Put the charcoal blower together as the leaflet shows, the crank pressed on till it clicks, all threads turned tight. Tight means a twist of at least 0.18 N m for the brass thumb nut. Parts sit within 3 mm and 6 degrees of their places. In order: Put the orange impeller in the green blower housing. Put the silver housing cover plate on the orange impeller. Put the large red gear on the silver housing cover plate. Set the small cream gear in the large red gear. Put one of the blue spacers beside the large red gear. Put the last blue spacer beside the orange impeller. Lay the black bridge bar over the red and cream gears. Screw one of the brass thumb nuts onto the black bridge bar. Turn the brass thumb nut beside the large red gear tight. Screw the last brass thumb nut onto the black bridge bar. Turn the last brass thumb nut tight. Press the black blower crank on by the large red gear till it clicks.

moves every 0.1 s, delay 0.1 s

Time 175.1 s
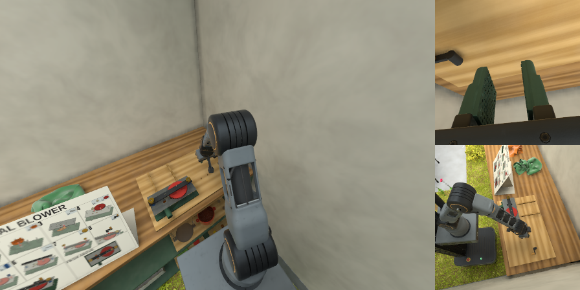C543 R483659392478591535413498451030e510553317

R533511537507494504500
R534514538506494504500
R532515536506495504500
R524517528505496503500
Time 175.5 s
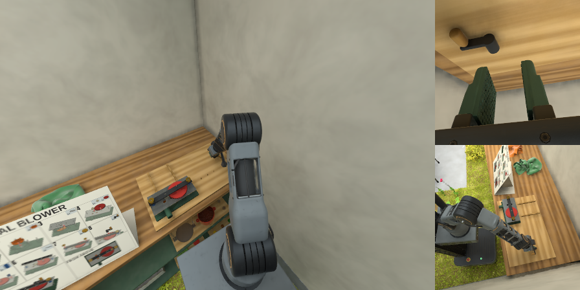C543 R497663407470586541417498444030e517560327

R516516518504497502500
R507510508502498501500
R502503503
hold
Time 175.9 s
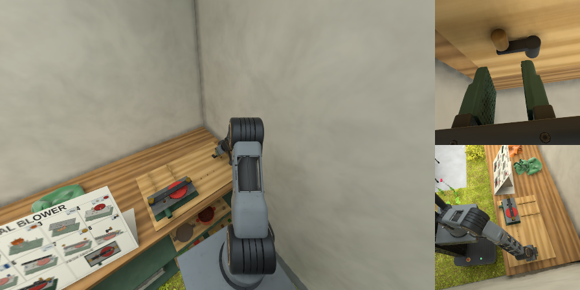C543 R504669416465583544420498440030e522567334

hold
R498511502500501501500
R497520504
R498521504
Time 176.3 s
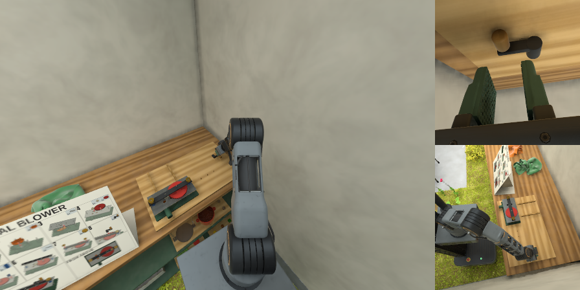C543 R504671417465582544420498440030e522569335

R499515501
R500508500
hold
R500502500
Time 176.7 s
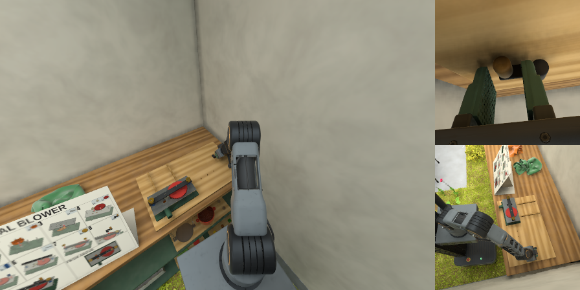C543 R503677418464582544420497441030e522573339

hold
hold
R501501499499501500500
R501500499498502500470
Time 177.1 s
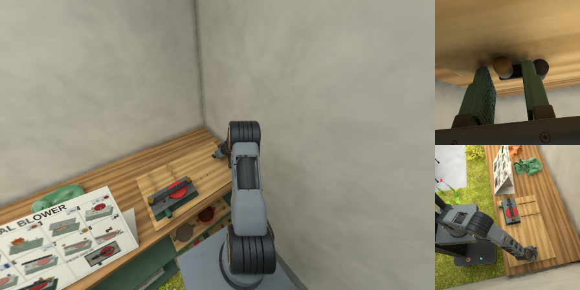C543 R503677418464582544420497441030e522573339

hold
R500499500
hold
hold
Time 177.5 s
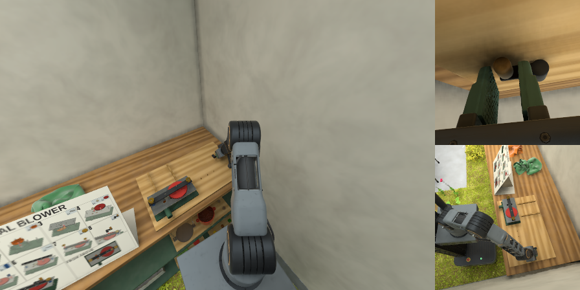C543 R504677417465583544419496442020e522573338

hold
hold
hold
R500489500
R499479499499500500500
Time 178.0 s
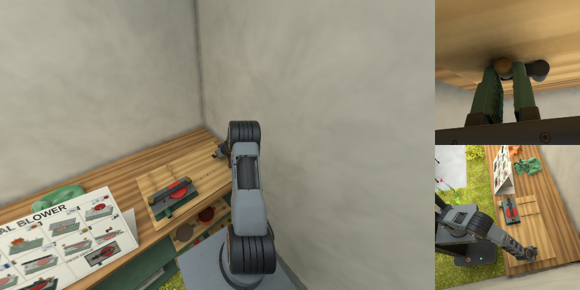C543 R504677417465583544419496442014e522573338

R498475496496500497500
R495478492492499494500
R490479487488499491500
R486478480485500489500
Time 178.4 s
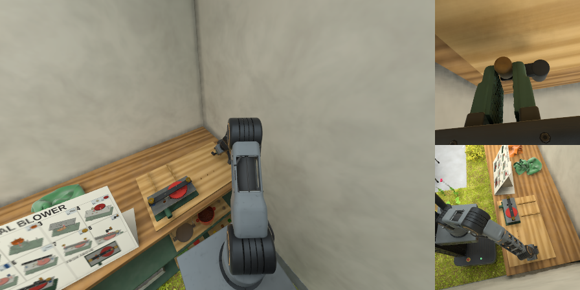C543 R503668415468587538419496442014e520567334

R479477471481500486500
R473477463478499484500
R470480458476499482500
R469483456476499482500
